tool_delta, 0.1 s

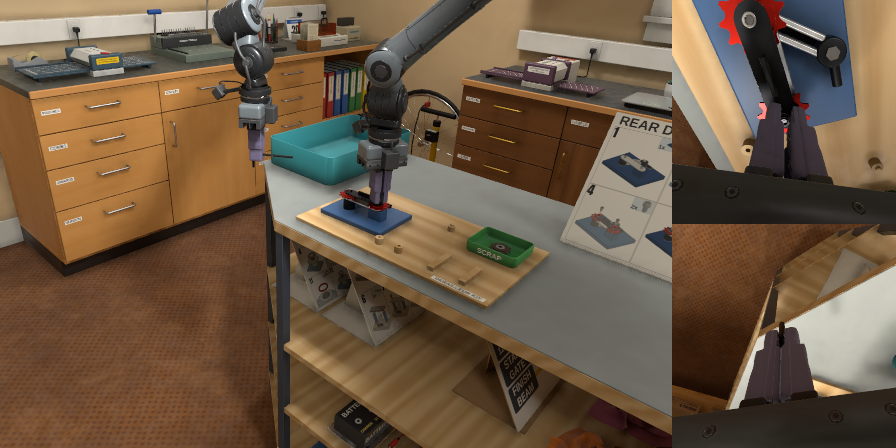R -162 417 1143, 0 100 0, 16 0 99, 4. L 112 469 1054, 0 100 0, 93 0 37, 9. Base. Camera 1409, 2 46 89, 100 -4 0

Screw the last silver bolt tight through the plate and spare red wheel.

R500500500500500500496 L499500499500500501507 B500500500
